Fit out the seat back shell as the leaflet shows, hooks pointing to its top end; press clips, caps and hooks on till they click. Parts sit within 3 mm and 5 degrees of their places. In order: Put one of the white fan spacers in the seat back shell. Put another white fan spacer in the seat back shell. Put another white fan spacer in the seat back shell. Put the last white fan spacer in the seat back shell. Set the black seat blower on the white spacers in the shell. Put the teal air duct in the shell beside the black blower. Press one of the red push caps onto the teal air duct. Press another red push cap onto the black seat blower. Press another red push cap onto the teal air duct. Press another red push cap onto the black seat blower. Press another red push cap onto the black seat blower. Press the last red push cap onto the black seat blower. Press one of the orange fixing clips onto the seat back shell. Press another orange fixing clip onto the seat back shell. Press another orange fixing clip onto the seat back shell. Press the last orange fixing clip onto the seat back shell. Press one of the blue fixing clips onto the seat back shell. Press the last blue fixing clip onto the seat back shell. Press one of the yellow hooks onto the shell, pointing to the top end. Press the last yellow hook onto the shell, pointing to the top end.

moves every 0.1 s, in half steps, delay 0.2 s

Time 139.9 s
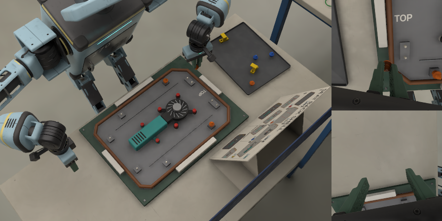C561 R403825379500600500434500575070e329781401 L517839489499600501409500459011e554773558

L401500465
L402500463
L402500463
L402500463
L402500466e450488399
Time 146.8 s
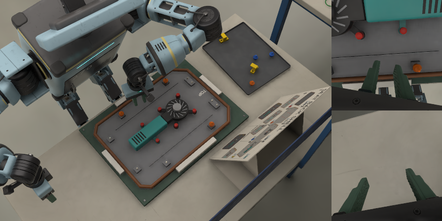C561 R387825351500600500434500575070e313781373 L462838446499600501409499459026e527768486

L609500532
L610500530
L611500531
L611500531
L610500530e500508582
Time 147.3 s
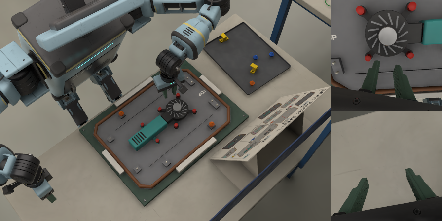C561 R387825351500600500434500575070e313781373 L494838455498600500409499459026e537771516

L610500530
L610498530
L610500530
L610500530
L609500532e493502532
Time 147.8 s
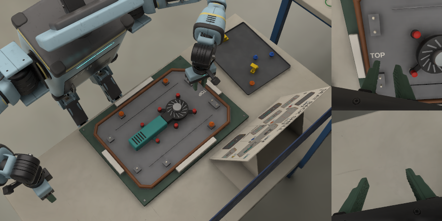C561 R387825351500600500434500575070e313781373 L524838463498600500409498459026e537774538

L609500532
L608500529
L608502529
L606504528
L602510527
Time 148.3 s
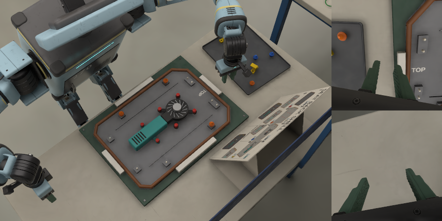C561 R387825351500600500434500575070e313781373 L551838471498600500409499459026e536776546

L591526525e505502482
L574536518e506504477
L547538509
L521534502
L506522502
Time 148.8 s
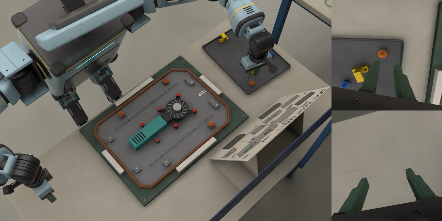C561 R387825351500600500434500575070e313781373 L578844478499600500409499459026e537778543

hold
hold
L498516499
L499532497
L501538498
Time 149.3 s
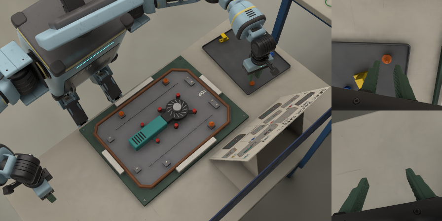C561 R387825351500600500434500575070e313780373 L579848479499600500409499459026e537780542

L500532500500500500474
L500522500
L500510500
hold
hold
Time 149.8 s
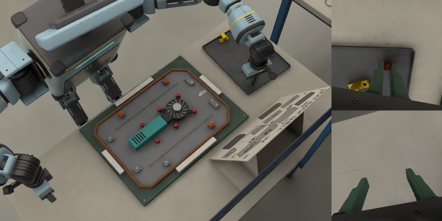C561 R387825351500600500434500575070e313780373 L579855479499600500409499459012e537782541

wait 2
L500482500
L497456498
L482434483
L465430467
L447446446e501476484
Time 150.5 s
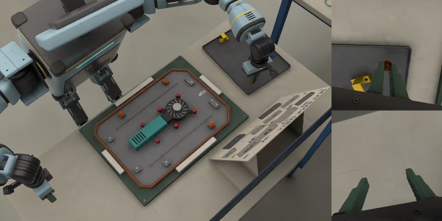C561 R387825351500600500434500575070e313781373 L579849478499600500409499459012e537781542

L433468431500500500500e504478469
L423486424e504482462
L421494421
L420502422
L420498418
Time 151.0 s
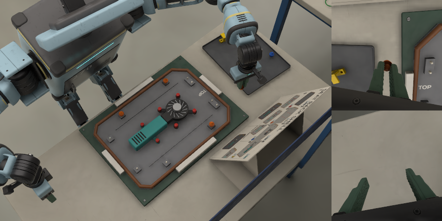C561 R387825351500600500434500575070e313781373 L562839462500600500409500459012e538775536

L419500419e499492430
L421500421e496490427
L421500421e492492422
L420502422e488498420
L421498421e482494418
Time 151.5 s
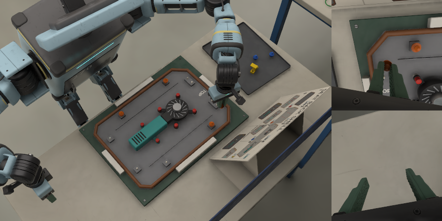C561 R387825351500600500434500575070e313781373 L540839440500600500409500459012e538773518

L421500421e478498418
L419498419e472496416
L420504422e467504413
L421498421e460500413
L421502421e454504414
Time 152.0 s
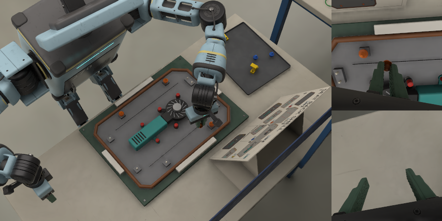C561 R387825351500600500434500575070e313781373 L518839419499600500409500459012e533773496

L421500421e447504414
L421502423e442504421
L426500427
L434506434
L451508451
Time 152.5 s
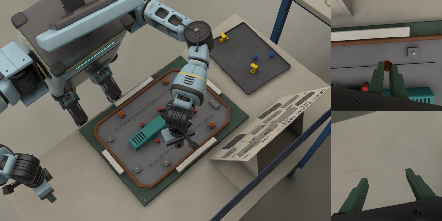C561 R387825351500600500434500575070e313781373 L497839397499600500409500459012e519773473

L468508469
L486506486
hold
hold
L500500500
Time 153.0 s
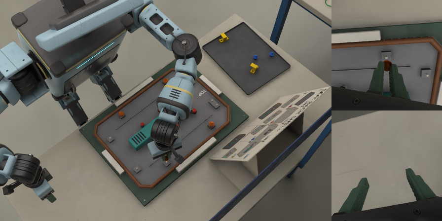C561 R387825351500600500434500575070e313781373 L487841388500600500409500459012e508776462

L500502500
L500514500502500501500
L502526501
L502532501
L501528498
L500522500
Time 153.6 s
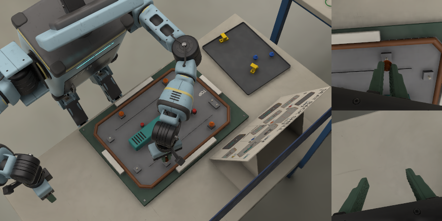C561 R387825351500600500434500575070e313781373 L488845388499600501409499459012e508778461

L500516500e498502499
L500520500
L500524500
L500528500
L500536500
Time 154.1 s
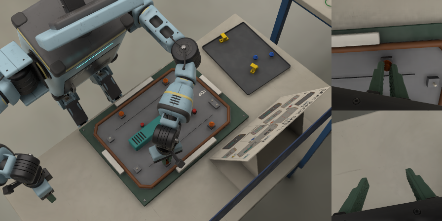C561 R387825351500600500434500575070e313781373 L488850388499600501409499459012e508781461

L500538500
hold
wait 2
L500528500
L500518500
L500506500
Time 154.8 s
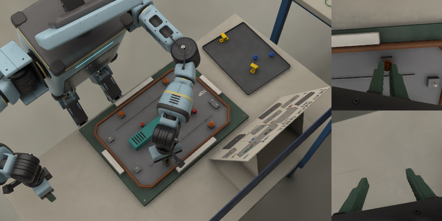C561 R387825352500600500434500575070e313781373 L488850388499600500409499459012e508781461

L500498500
L500496500
hold
hold
hold
L500496500500500500515
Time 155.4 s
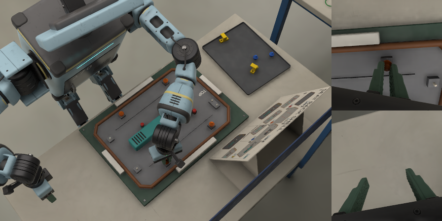C561 R387825351500600500434500575070e313781373 L488850388499600501409499459012e508781461

hold
L500496500
hold
L500498500
L500478500
L502458504e506474506
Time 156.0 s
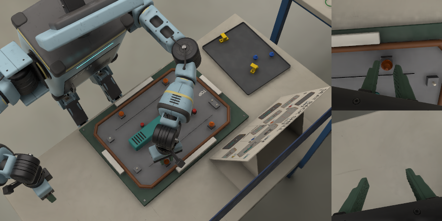C561 R387825351500600500434500575070e313781373 L488849388499600501409499459027e508781461

L522456529e530466530
L544468556e554472553
L561482574e566480571
L565494579e565488579
L565500582e560490583
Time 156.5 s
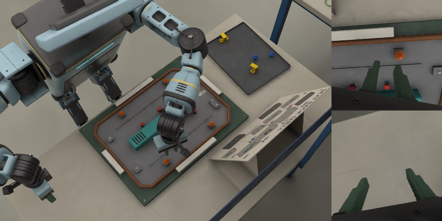C561 R387825351500600500434500575070e313781373 L494840396499600500409499459027e514775467

L565500582
L566502585
L567502583
L567502583e535498591
L566502585500500500500e530498592
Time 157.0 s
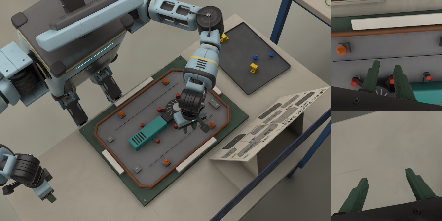C561 R387825351500600500434500575070e313781373 L512840418499600500409499459027e530773490

L567502583e524502590
L567504583e518504589
L567500583e512502587
L566502585e507508587
L566502585e502510583
